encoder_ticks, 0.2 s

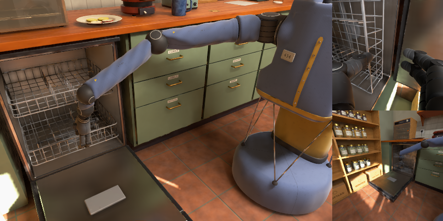R joints 85 32 -122 44 -61 -5 17, 995 -635 328, 13 -41 -90, 1 91 -41, 64, tips 0 -44 176, 15 43 178, -15 42 178. Torso joints 293. Camera 1193 523 1171, -47 -71 -52, -83 55 1
3018,2416,656,2549,1351,1996,2243,64,0,-44,176,15,43,178,-15,42,178,293

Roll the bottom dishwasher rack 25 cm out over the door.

3010,2423,652,2501,1367,2014,2198,64,0,-44,176,15,44,178,-15,43,178,293
